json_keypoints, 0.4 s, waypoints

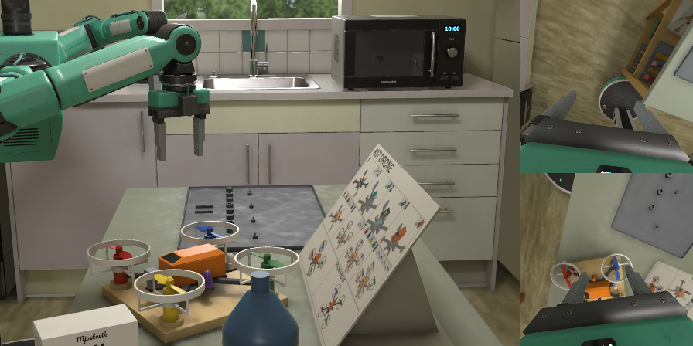R 365 -579 1026, -1 0 -100, 94 35 -1, 70. L 417 276 1023, 0 0 -100, 0 -100 0, 110. Base. Camera 158 -2013 1341, 24 94 -24, 97 -25 -1
{"right": {"points": [365.7, -579.5, 1145.8, 322.5, -595.2, 1026.2, 406.9, -563.5, 1025.5]}, "left": {"points": [417.5, 276.2, 1143.4, 417.2, 211.2, 1023.4, 417.2, 341.2, 1023.4]}, "base": [0.0, 0.0, 0.000]}

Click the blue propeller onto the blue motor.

{"done": true}
